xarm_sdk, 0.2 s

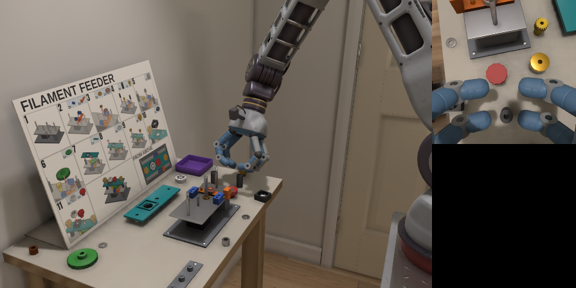R 754 -83 57, 8 49 -87, 98 -18 -1, 27, tips 18 -21 131, 18 22 131, -18 21 131, -18 -21 131. Base. Camera 396 762 495, 41 -83 -37, -90 -44 -1
arm.set_servo_cartesian([753.6, -82.7, 56.7, -179.4, -30.0, 79.6])
arm.set_gripper_position(179)
arm.move_thumb(18.4, -21.0, 130.6)
arm.move_index(18.4, 21.5, 130.8)
arm.move_middle(-18.4, 21.1, 130.7)
arm.move_ring(-18.4, -21.2, 130.8)
base.move(0.0, 0.0, 0.0)

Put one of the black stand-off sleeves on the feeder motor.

arm.set_servo_cartesian([755.7, -83.7, 34.3, -179.8, -30.2, 79.7])
arm.set_gripper_position(178)
arm.move_thumb(18.4, -21.7, 130.6)
arm.move_index(18.4, 21.4, 130.9)
arm.move_middle(-18.4, 21.5, 131.1)
arm.move_ring(-18.4, -21.4, 131.2)
base.move(0.1, 0.0, 0.0)
